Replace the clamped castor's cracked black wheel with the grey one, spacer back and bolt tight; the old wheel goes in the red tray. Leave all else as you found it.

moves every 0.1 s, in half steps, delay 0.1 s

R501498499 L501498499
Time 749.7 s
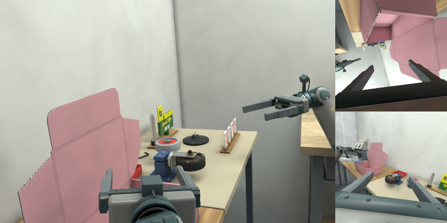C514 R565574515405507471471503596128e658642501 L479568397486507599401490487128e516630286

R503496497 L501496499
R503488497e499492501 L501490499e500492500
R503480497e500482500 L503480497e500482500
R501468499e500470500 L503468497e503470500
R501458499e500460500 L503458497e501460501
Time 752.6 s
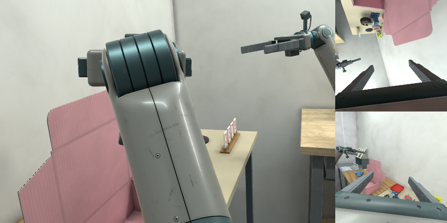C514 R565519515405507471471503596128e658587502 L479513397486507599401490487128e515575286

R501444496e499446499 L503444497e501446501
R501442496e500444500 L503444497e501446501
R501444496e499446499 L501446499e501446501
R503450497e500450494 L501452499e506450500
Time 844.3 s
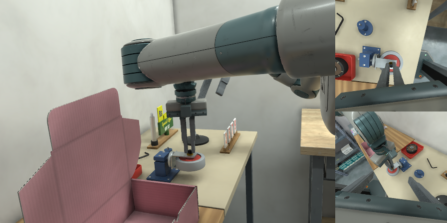C514 R528560524456574449460534585128e627558549 L507599500500600500599500487012e484516419

L500496497500406500507
L502498497500370500500
L502500497500356500500
L502498497500352500500
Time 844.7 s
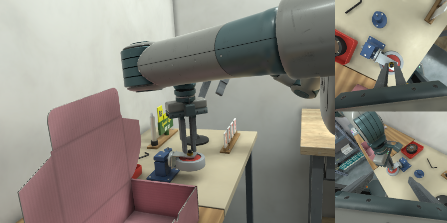C514 R528560524456574449460534585128e627558549 L507599500500600500593500536019e484517419

L502498497500352500500
L502498497500352500500
L502498497500352500500
L501498498500352500500
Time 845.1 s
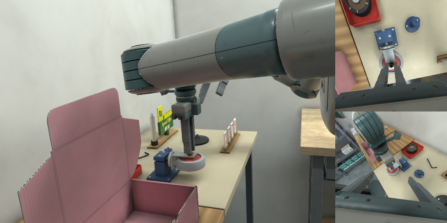C514 R528560524456574449460534585128e627558549 L507599500500600500537500593019e484518418

L501498498500352500500
L502498497500352500500
L501498496500352500500
L501498496500350500500e504520501
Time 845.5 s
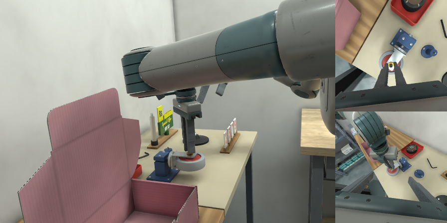C514 R528560524456574449460534585128e627558549 L507599500500600500456500590019e485520418

L500498497500350500500
L501498498500350500500
L501498496500352500500
L502498497500352500500
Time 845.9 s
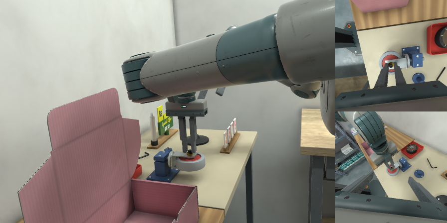C514 R528560524456574449460534585128e627558549 L507599500500600500404501527019e485523418

L501496496502352501500
L502498497499352502500
L500498497499352502500e510524503
L501498498500352500500
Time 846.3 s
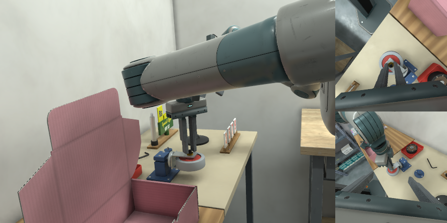C514 R528560524456574449460534585128e627558549 L507599500500600500415500448019e485525417

L501498498500352500500
L501498496500352500500
L501498496500350500500
L501498496499350502500
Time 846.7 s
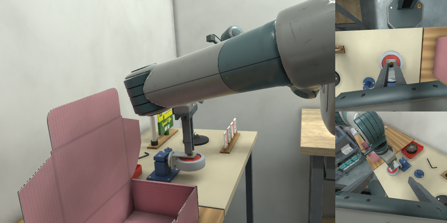C514 R528560524456574449460534585128e627558549 L507599500501600500481500402019e486529417

L502498497499352502500
L502498497500352500500
L501498498500360500500
L501498498500398500500
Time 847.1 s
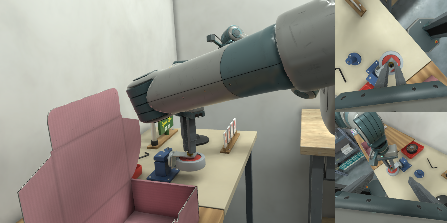C514 R528560524456574449460534585128e627558549 L507599500500600500560500420019e487533417

L501498496500442500500
hold
hold
hold
